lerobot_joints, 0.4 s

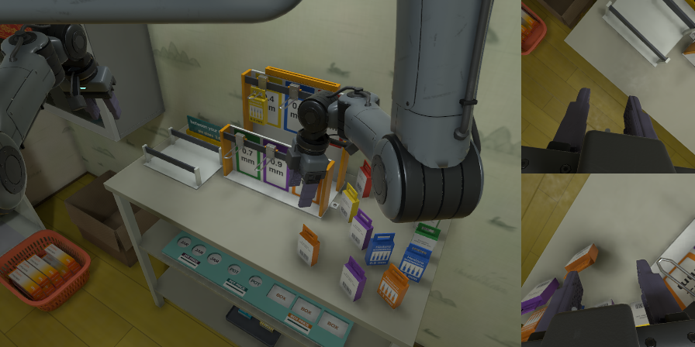R joints -22 5 -1 100 -53 -74 -52, 246 -183 183, -5 13 -99, 96 27 -1, 62. L joints -22 -4 11 121 -23 -78 12, 366 271 322, 34 0 -94, 0 -100 0, 40. Torso joints 738. Base. Camera -356 -109 753, 76 2 -65, 2 -100 -1
{"right_j1.pos": -21.9, "right_j2.pos": 5.5, "right_j3.pos": -0.6, "right_j4.pos": 99.7, "right_j5.pos": -52.5, "right_j6.pos": -74.2, "right_j7.pos": -52.2, "right_grip.pos": 66, "left_j1.pos": -22.2, "left_j2.pos": -4.1, "left_j3.pos": 11.2, "left_j4.pos": 121.3, "left_j5.pos": -23.3, "left_j6.pos": -78.2, "left_j7.pos": 11.8, "left_grip.pos": 43, "t1.pos": 737.7, "forward.pos": 0.0, "left.pos": 0.0, "turn_left.pos": 0.0}

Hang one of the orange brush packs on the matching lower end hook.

{"right_j1.pos": -22.8, "right_j2.pos": 19.8, "right_j3.pos": -12.7, "right_j4.pos": 94.0, "right_j5.pos": -45.8, "right_j6.pos": -61.2, "right_j7.pos": -65.9, "right_grip.pos": 66, "left_j1.pos": -22.2, "left_j2.pos": -4.0, "left_j3.pos": 11.1, "left_j4.pos": 121.2, "left_j5.pos": -23.2, "left_j6.pos": -78.1, "left_j7.pos": 11.8, "left_grip.pos": 43, "t1.pos": 738.1, "forward.pos": 0.1, "left.pos": 0.1, "turn_left.pos": 0.0}
